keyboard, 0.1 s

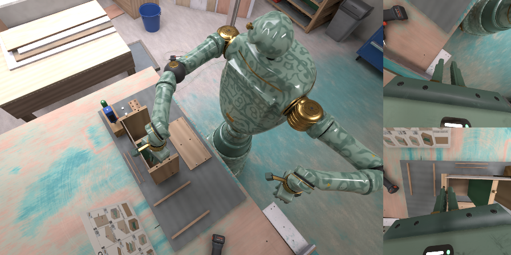R -126 847 269, -17 97 -19, -74 0 67, 6. L 383 862 149, 0 100 0, 53 0 85, 18. Base. Camera 1183, 3 89 45, 100 -4 0

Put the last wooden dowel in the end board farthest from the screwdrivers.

R> d1 f1 s1 x6
